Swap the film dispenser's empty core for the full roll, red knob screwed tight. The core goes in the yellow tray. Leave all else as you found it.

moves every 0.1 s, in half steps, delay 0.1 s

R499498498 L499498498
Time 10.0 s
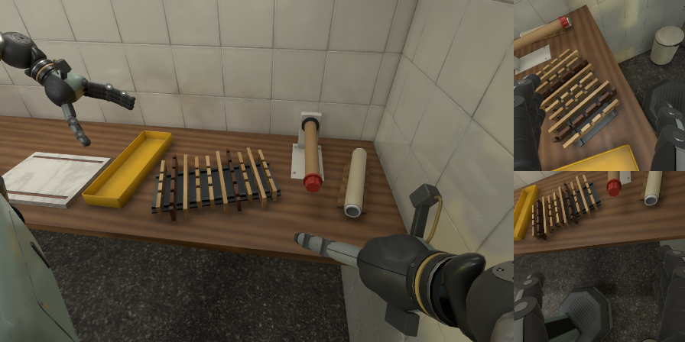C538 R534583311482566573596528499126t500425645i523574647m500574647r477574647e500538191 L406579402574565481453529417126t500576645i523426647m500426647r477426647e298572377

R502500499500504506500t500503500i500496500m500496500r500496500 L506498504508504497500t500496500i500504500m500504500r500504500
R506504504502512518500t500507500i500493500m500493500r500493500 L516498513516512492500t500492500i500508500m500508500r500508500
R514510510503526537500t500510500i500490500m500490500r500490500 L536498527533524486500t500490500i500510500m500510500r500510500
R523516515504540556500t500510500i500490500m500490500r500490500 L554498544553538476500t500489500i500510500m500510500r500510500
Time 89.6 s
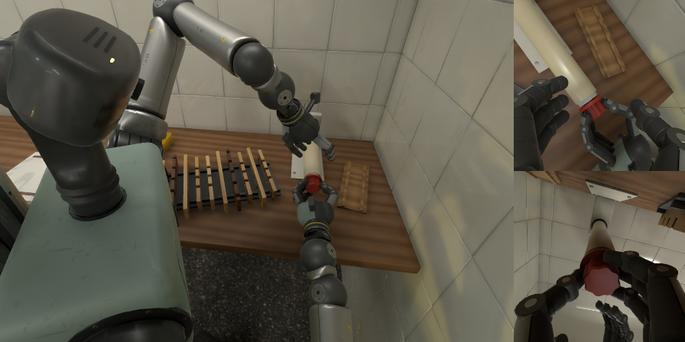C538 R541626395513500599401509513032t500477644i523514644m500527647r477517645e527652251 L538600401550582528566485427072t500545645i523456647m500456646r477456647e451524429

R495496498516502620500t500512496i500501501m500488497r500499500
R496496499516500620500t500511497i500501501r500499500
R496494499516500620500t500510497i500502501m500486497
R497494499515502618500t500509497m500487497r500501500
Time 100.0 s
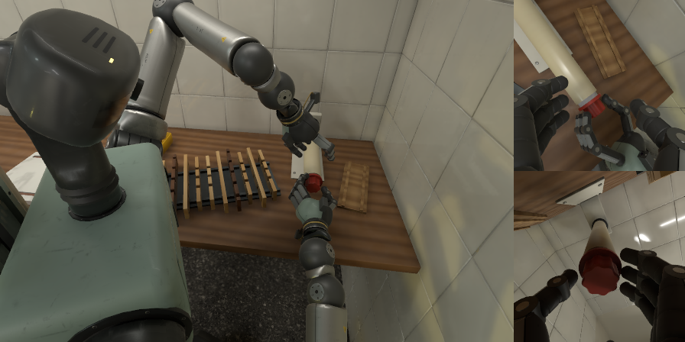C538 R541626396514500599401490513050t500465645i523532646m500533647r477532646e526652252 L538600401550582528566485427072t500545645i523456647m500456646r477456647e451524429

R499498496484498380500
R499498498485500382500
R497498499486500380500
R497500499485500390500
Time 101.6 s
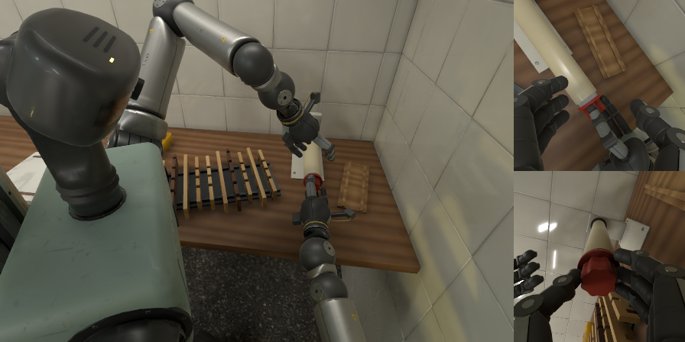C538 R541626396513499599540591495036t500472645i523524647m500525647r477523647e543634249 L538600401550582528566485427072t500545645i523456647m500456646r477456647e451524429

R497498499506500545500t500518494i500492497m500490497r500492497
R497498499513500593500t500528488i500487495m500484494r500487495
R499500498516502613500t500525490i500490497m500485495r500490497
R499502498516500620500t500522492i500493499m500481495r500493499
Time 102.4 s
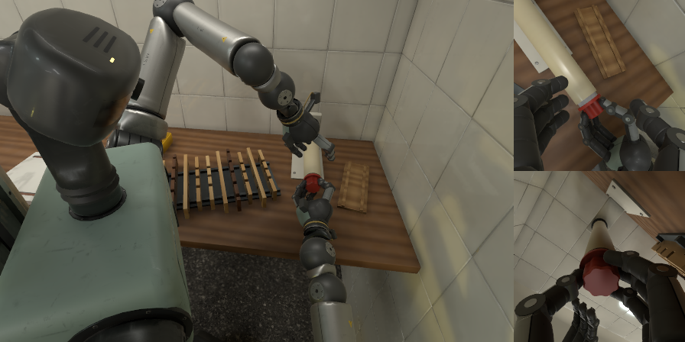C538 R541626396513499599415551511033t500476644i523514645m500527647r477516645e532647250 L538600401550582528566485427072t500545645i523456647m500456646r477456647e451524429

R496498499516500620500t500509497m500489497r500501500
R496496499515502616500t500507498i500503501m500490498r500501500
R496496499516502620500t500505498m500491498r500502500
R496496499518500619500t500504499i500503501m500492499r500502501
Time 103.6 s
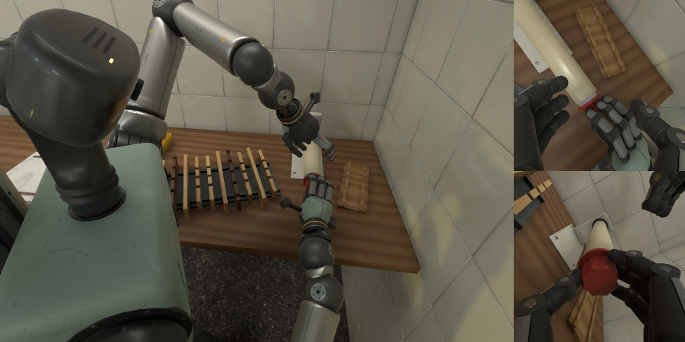C538 R540626396513500599554416492033t500474645i523518646m500525647r477518645e504666265 L538600401550582528566485427072t500545645i523456647m500456646r477456647e451524429

R500496500516500620500m500491498
R500496500516500620500t500509497
R499496498515500618500
R499496498515500612500
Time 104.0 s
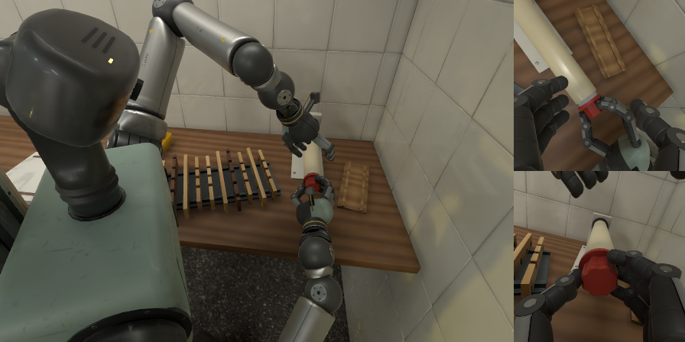C538 R540626396513499599599491487033t500475645i523518645m500525647r477518645e493668273 L538600401550582528566485427072t500545645i523456647m500456646r477456647e451524429

R499498498509500571500t500510497m500490497
Rt500511497i500499500m500489497r500499500
R499498498
R499498498500500500500
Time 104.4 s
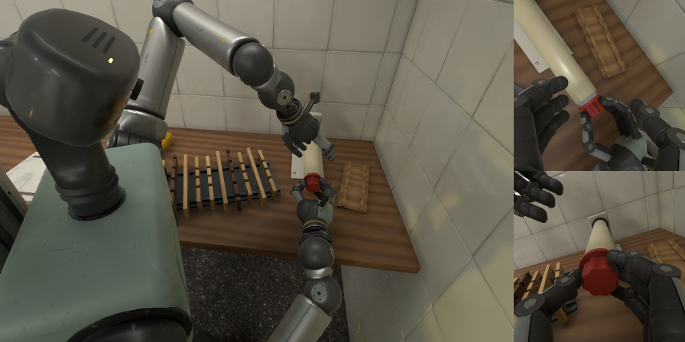C538 R540626396513500599597522487033t500475645i523517645m500526647r477517645e490669277 L538600401550582528566485427072t500545645i523456647m500456646r477456647e451524429

hold
R499498498501500508500t500507498m500492498
R499498498507500549500t500502499m500497499
R499498496511500583500t500499500i500501500m500501500
R499498496509500559500r500501500
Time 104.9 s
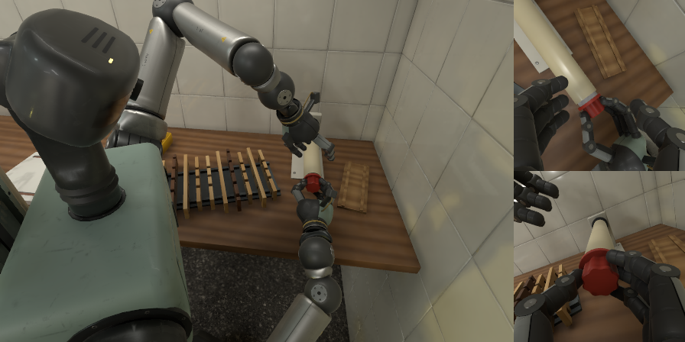C538 R541626396513499599588545488035t500474645i523517645m500527647r477517645e486668280 L538600401550582528566485427072t500545645i523456647m500456646r477456647e451524429

R499498496502500506500t500499500i500502500r500502500
R499498496493500451500t500499500i500502500m500501500r500502500
R499498498488500415500t500497500i500504500m500503500r500504500
R497498499487500396500t500493500i500510501m500507500r500510501
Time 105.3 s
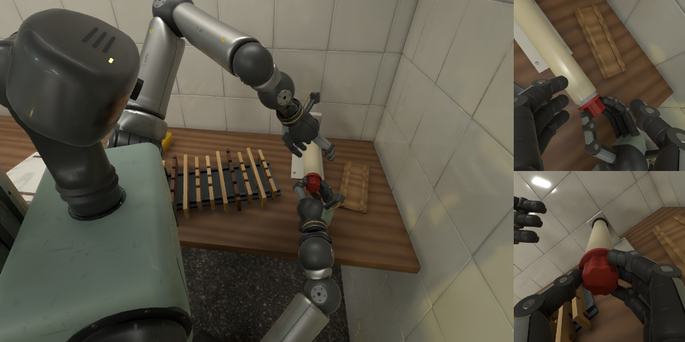C538 R541626396513500599592538488038t500473645i523519645m500528647r477518645e489669277 L538600401550582528566485427072t500545645i523456647m500456646r477456647e451524429

R499498498486500386500t500490500i500512501m500507499r500512501
R499500496485500382500t500493500i500510501m500503499r500510501
R499498496485498382500t500497500i500506501r500506500
R499498496485498382500t500501500m500498500r500503500
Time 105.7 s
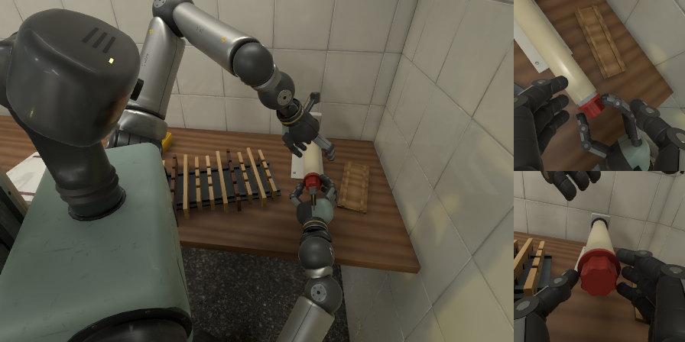C538 R541626396513500599588455488052t500465645i523530646m500534646r477530646e499667268 L538600401550582528566485427072t500545645i523456647m500456646r477456647e451524429

R499500498485500382500t500501500r500502500
R499500498486500380500i500501500
R499498498486500380500
R499498498485500382500
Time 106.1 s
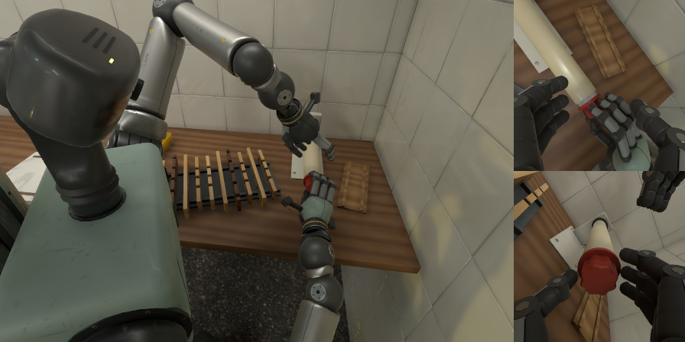C538 R541626396513499599520402497049t500465645i523532646m500532646r477532646e509663261 L538600401550582528566485427072t500545645i523456647m500456646r477456647e451524429

R497498497484500380500
R499500496484500380500
R499500498484500380500
R499498498485498382500
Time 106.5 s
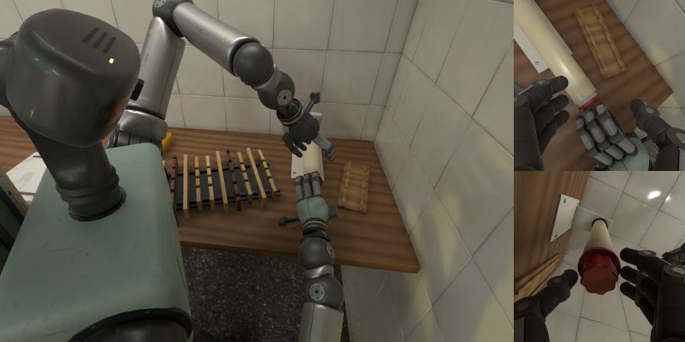C538 R541626396514499599437423508049t500465645i523532646m500532646r477532646e519658255 L538600401550582528566485427072t500545645i523456647m500456646r477456647e451524429

R499498498484498380500
R499498498485500382500
R497498499486500380500
R497498497483500378500
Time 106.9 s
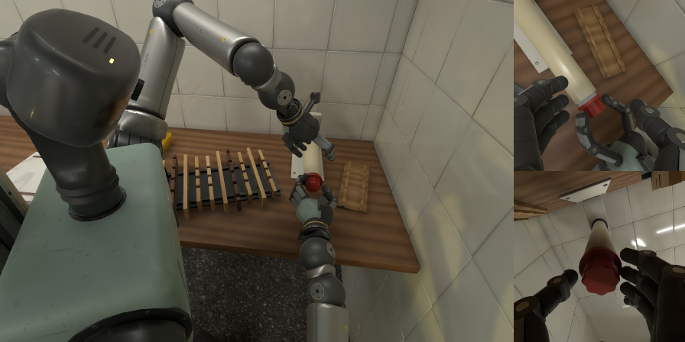C538 R541626396513500599401501513049t500465645i523532646m500532646r477532646e528651252 L538600401550582528566485427072t500545645i523456647m500456646r477456647e451524429

R499498496484500380500
R499498498485498382500
R499498498484498380500
R499498498484500380500
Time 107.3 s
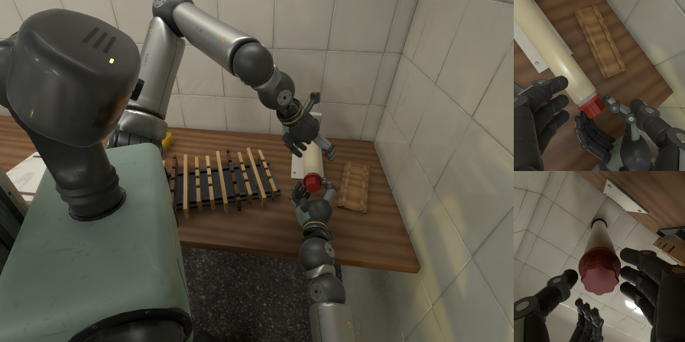C538 R541626396513500599439579508049t500465645i523532646m500532646r477532646e536643249 L538600401550582528566485427072t500545645i523456647m500456646r477456647e451524429

R499500498485500382500e533460497
R497500499485500382500
R497498499485500390500
R499498498492500431500
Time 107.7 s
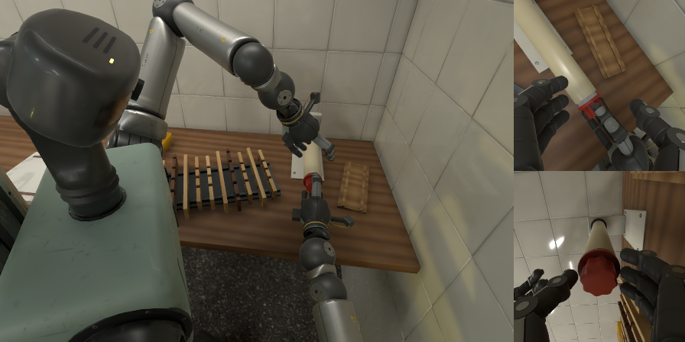C538 R540626396513499599522597497049t500465645i523532646m500532646r477532646e542635249 L538600401550582528566485427072t500545645i523456647m500456646r477456647e451524429

R499498498497500474500
hold
hold
R497498499500498506500t500502500i500499500m500498500r500499500
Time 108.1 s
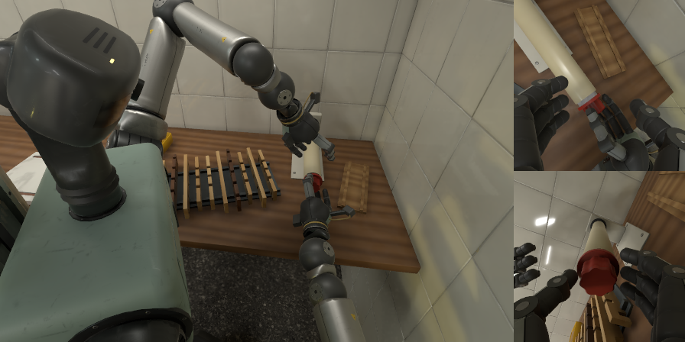C538 R541626396514499599543590495049t500465645i523532646m500532646r477532646e543634249 L538600401550582528566485427072t500545645i523456647m500456646r477456647e451524429

R498498501502498512500t500505500i500495500m500495500r500495500
R498498501502500512500t500508500i500492500m500492500r500492500
R497498499502502512500t500511500i500489500m500490500r500489500
R499498498502500516500i500493500m500493500r500493500
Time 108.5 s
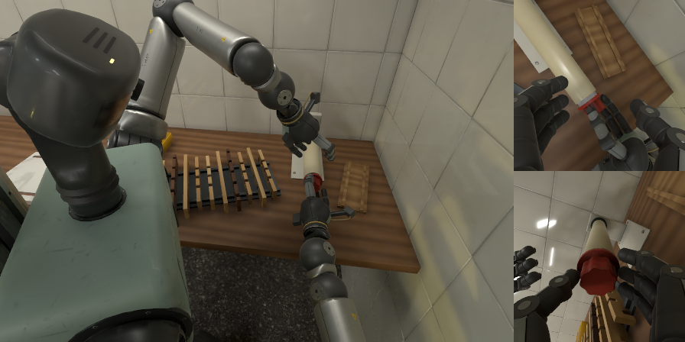C538 R540626396513499599536593496039t500470645i523527646m500527647r477527646e542635249 L538600401550582528566485427072t500545645i523456647m500456646r477456647e451524429

R499498498503500525500t500505498i500499499m500498499r500499499
R499500498505500543500t500512496i500497499m500493498r500498499
R497500499509500565500t500519492i500494497m500489496r500494497
R497500499513502589500
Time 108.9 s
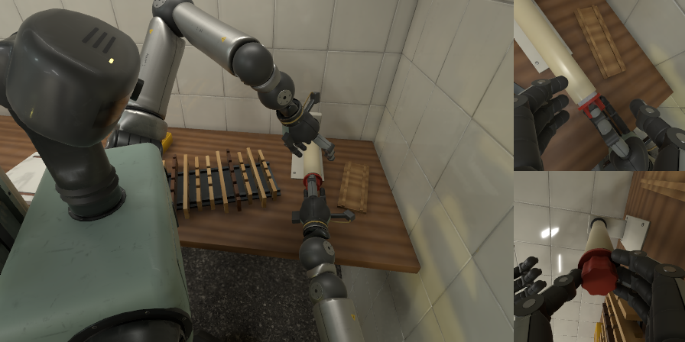C538 R540626396513500599510599499034t500474644i523522646m500526647r477522646e540638249 L538600401550582528566485427072t500545645i523456647m500456646r477456647e451524429

R497500499514502608500t500520493i500493498m500485496r500492498
R497502497515500618500t500518494r500495500
R497502497516500620500t500518494m500483496
R495500498516500620500t500518494e469532507
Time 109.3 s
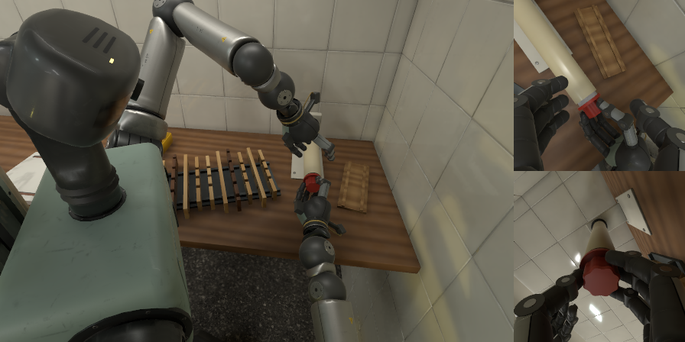C538 R541626396513500599436576509033t500476644i523515644m500527646r477516644e533646251 L538600401550582528566485427072t500545645i523456647m500456646r477456647e451524429

R495500498518500619500i500498500r500497499
R495498498517500617500
R496498499515500618500
R496496499515502618500
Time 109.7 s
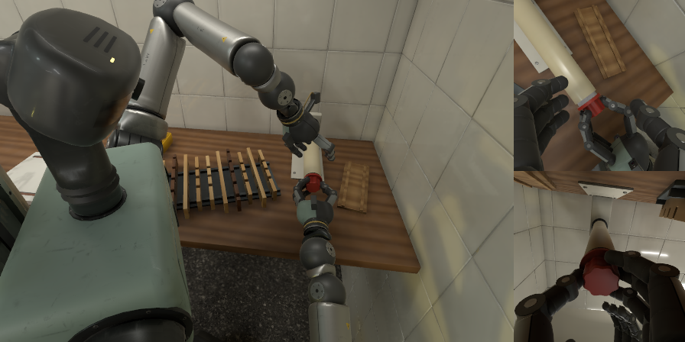C538 R541626396513500599401497513033t500476644i523515644m500527647r477515644e526653253 L538601401550582528566485427072t500545645i523456647m500456646r477456647e451524429

R495496498516502613500
R496494499514500591500
R497494499511500564500
R497494499507500553500
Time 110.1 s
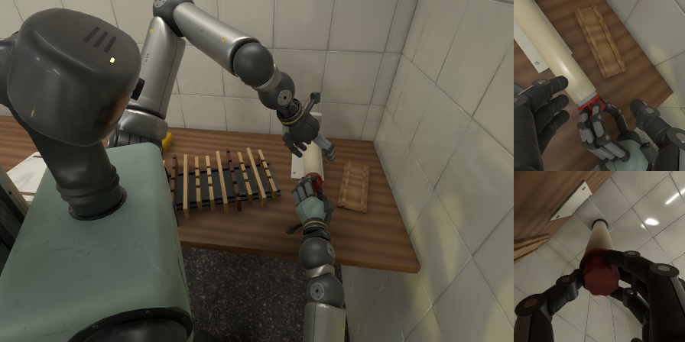C538 R541627396513500599429430509033t500476644i523515644m500526647r477515644e518658256 L538600401550582528566485427072t500545645i523456647m500456646r477456647e451524429

R497494499507502549500
R497494499507502549500
R497494499507500549500
R497494499507500549500
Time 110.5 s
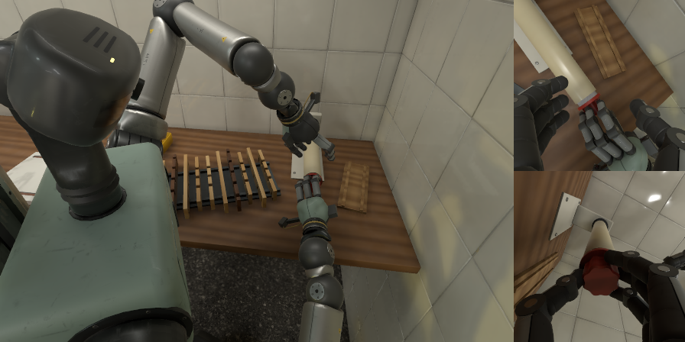C538 R541627396513500599459409505032t500476644i523514644m500526647r477515644e514661258 L538600401550582528566485427072t500545645i523456647m500456646r477456647e451524429

R497494499507500549500
R495496498505500537500
R495496498503500525500
R499496498498500490500
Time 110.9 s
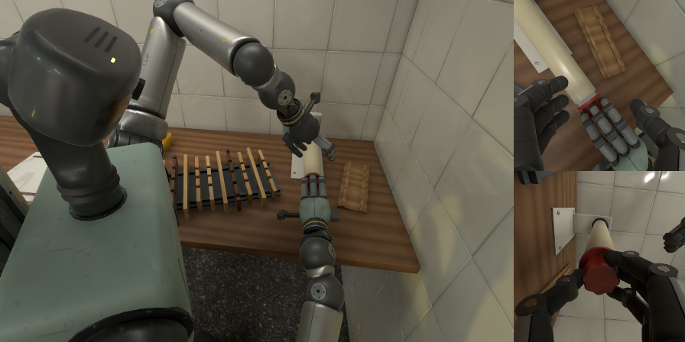C538 R541627396513500599486401501033t500476644i523513644m500527647r477514644e511662260 L538600401550582528566485427072t500545645i523456647m500456646r477456647e451524429

hold
R497496499500500494500
hold
hold
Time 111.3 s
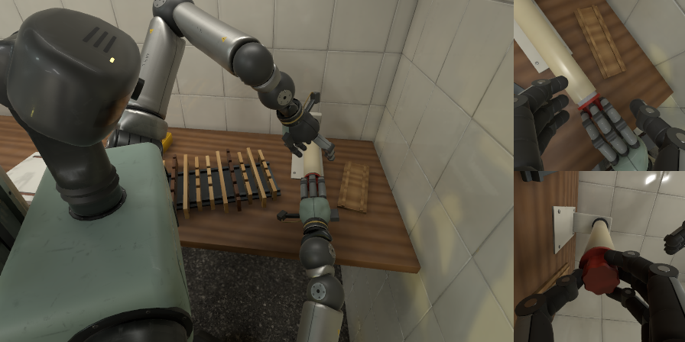C538 R541627396513500599480402502033t500476644i523514644m500526647r477513643e512662259 L538600401550582528566485427072t500545645i523456647m500456646r477456647e451524429

R497496499501500496500t500510497m500491498 L496494495t500504500i500496500m500496500r500496500
R497498499500500494500t500501500i500499500m500499500 L492490495t500507500i500493500m500493500r500493500
R497498497499500496500t500499500i500501500m500501500r500501500 L488482490t500509500i500492500m500491500r500492500
R497498497499500498500r500502500 L483478487m500494500
Rt500500499i500502500m500501500 L482474485t500504500
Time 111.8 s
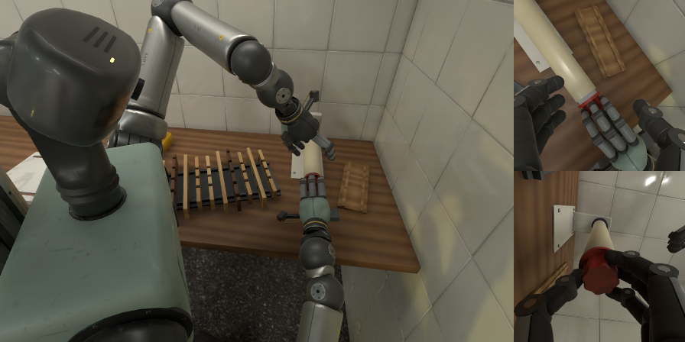C538 R541626396513499599477403503036t500474645i523515644m500528647r477512643e513662259 L537598400550582528566485427085t500552645i523449647m500449647r477449647e449523429

R499498496t500500499i500502500m500501500r500503501 L480472486
R497498486t500496500i500507501m500505500r500508501 L480470486
R494498472t500491500i500514501m500508499r500519502 L480472486
R492498450t500486500i500517502m500510499r500520502 L481472483
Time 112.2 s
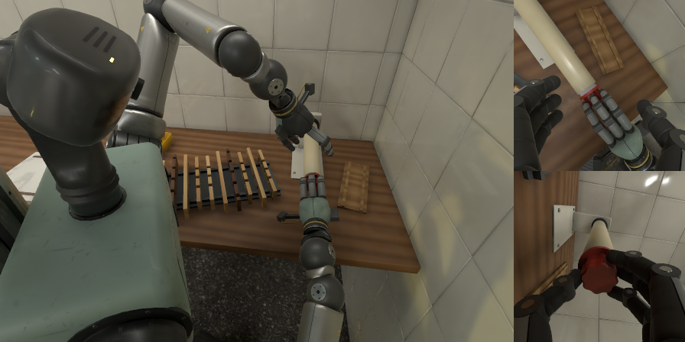C538 R540626395513499599476403502041t500471644i523519645m500530647r477518644e512662256 L533592398550582528566485427089t500554645i523448647m500447647r477448647e446521427

R491494429t500487501i500517502m500511500r500518502 L481472483
R490472421t500488500i500515501m500511500r500514501 L481472483
R490446425t500489500i500514500m500511500r500513500 L481472483
R493420441t500488500i500513500m500511500r500513500 L483474487e483488489
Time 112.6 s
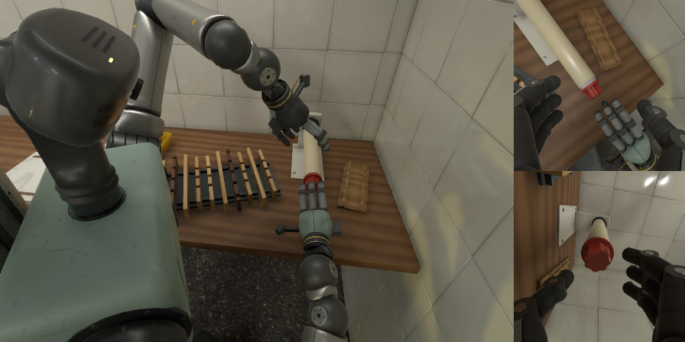C538 R539622380513499599476403502068t500458645i523539647m500543647r477539646e513660243 L529587394550582528566485427089t500554645i523448647m500447647r477448647e442518426

R496406459t500488500i500512500m500511500r500512500 L484478491
R497424475t500492500m500507500 L489486493
R498448484t500496500m500503500 L494492496
R497476492m500499500 L497496497
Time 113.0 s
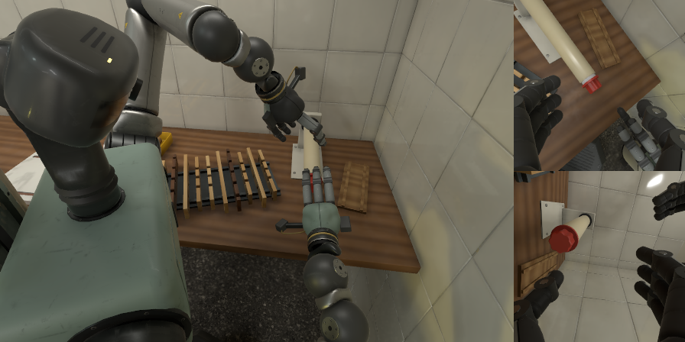C538 R538606372513499599476403503090t500446645i523552647m500554647r477552646e522653241 L526583393550582528566485427089t500554645i523448647m500447647r477448647e440517424

Rm500499500
hold
hold
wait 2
R500498500
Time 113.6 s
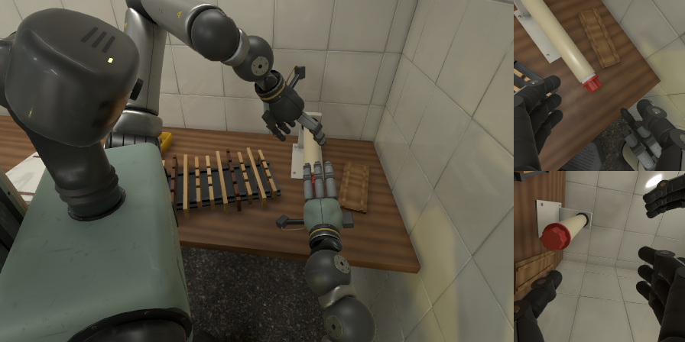C538 R538604372513499599476403502090t500446645i523552647m500553647r477552646e523653241 L526583392550582528566485427089t500554645i523448647m500447647r477448647e440517424

hold
R499500498 L499500498
R499500498
hold
L497498499
R497498499
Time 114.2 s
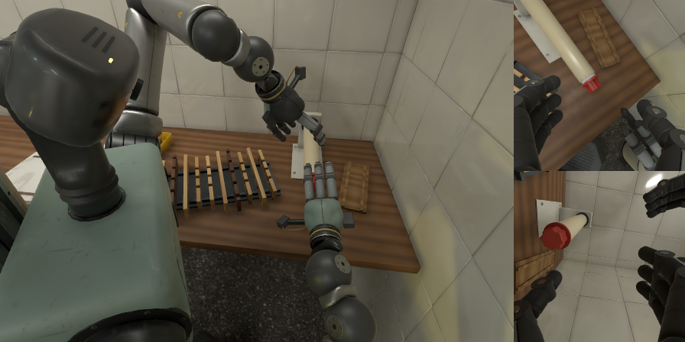C538 R538604372513499599476403502090t500446645i523552647m500553647r477552646e523653241 L527583392550582528566485427089t500554645i523448647m500447647r477448647e440517424

hold
hold
hold
hold
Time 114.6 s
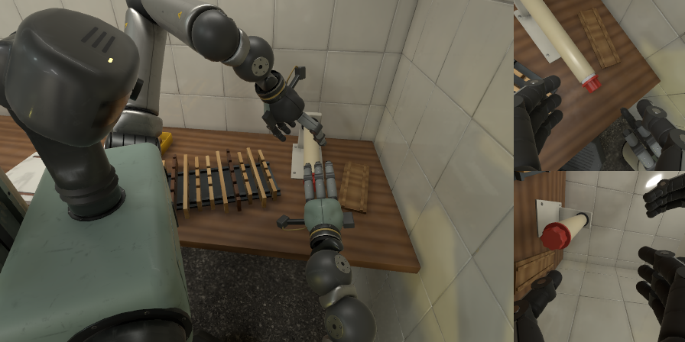C538 R538604372513499599476403502090t500446645i523552647m500553647r477552646e523653241 L526583392550582528566485427089t500554645i523448647m500447647r477448647e440517424

hold
hold
hold
hold
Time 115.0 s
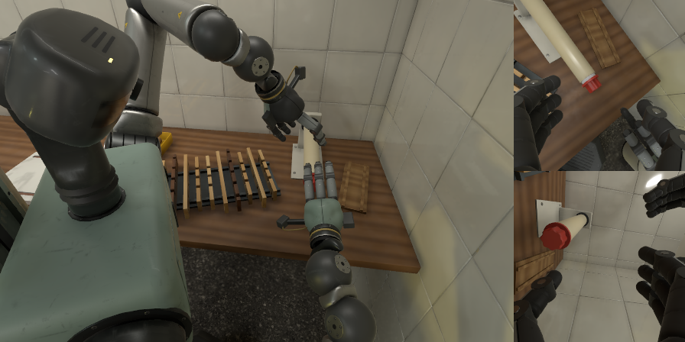C538 R538604372513499599476403502090t500446645i523552647m500553647r477552646e523653241 L526583392550582528566485427089t500554645i523448647m500447647r477448647e440517424

done
